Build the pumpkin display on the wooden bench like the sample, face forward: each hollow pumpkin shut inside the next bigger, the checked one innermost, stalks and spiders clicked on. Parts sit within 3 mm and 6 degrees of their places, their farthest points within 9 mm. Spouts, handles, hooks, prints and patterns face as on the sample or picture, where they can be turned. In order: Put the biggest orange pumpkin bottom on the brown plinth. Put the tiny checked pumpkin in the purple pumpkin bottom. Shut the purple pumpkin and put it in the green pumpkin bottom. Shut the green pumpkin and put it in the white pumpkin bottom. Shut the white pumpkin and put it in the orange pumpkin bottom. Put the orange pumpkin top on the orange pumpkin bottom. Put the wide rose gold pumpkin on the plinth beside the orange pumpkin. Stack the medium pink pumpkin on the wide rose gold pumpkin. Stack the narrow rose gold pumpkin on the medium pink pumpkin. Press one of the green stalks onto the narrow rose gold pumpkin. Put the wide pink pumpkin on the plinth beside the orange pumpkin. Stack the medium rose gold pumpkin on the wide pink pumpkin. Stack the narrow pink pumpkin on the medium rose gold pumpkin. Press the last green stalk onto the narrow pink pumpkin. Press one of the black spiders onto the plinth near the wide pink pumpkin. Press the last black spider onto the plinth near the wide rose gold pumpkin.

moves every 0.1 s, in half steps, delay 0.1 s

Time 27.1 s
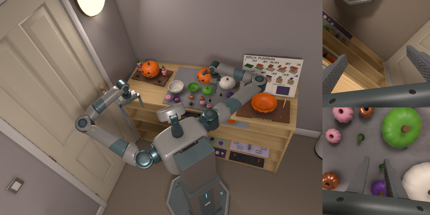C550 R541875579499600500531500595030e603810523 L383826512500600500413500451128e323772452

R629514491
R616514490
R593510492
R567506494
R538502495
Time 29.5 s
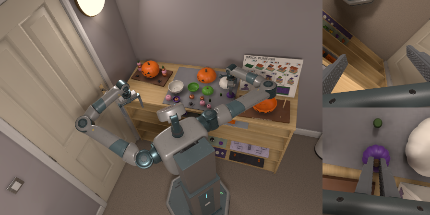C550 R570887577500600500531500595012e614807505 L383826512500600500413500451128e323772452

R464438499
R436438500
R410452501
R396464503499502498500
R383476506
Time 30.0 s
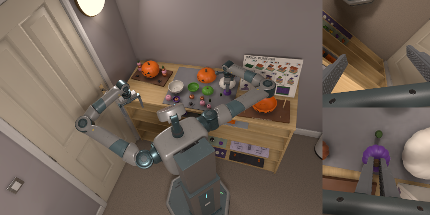C550 R563878577500600500531500595012e612807509 L383826512500600500413500451128e323772452

R371480507500502500500
R361482506e440512595
R358482504501502502500e429506596 Le500500503
R358484504e423502598
R358486504e416500598
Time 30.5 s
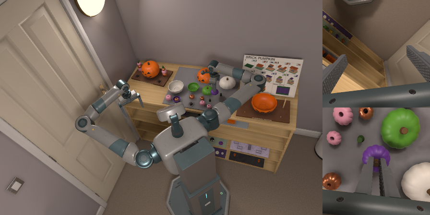C550 R534873579501600500532500595012e601810527 L383826512500600500413500451128e323772452

R358488504500502500500
R358490504
R358492504500504500500
R356494506
R356496506
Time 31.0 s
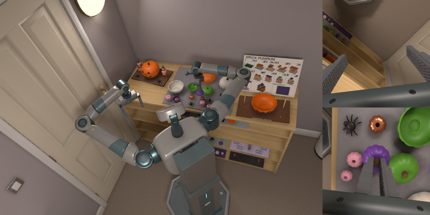C550 R504871580501600500534500594012e581810547 L383826512500600500413500451128e323772452

R356498506501502502500
R359500506
R360502505501502502500e375500553 Le500504503
R370502505501502502500
R386502503
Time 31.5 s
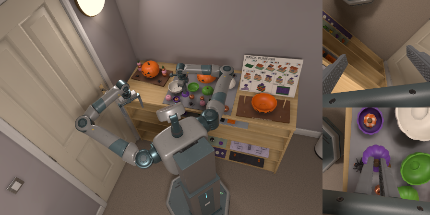C550 R473871582501600500535500593012e555812561 L382826512500600500413500451128e323772452

R412504502501502502500
R440508499
R467506499
hold
hold
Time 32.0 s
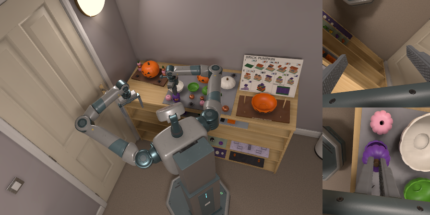C550 R455872583501600500537500593012e538812566 L382826512500600500413500451128e323772452

hold
R502516499
R502532499
R503542498
R502536496
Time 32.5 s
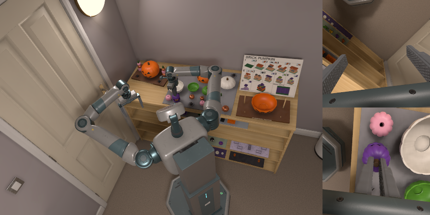C550 R455875583500600500537500593012e538813566 L382826512500600500413500451128e323772452

R500528497
R500524497
R500522497
R500520497
R500516497
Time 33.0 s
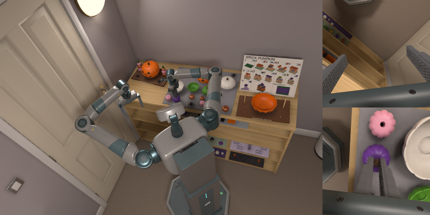C550 R455882583500600500537500593012e538817566 L382826512500600500413500451128e323772452

R500510497
R500506497
R502500499
hold
hold
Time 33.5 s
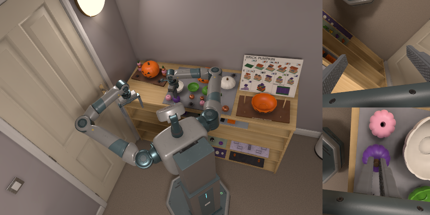C550 R455882583500600500537500593012e538817566 L382826512500600500413500451128e323772452

hold
R502478499
R506458501
R517434510
R533428518500498500500
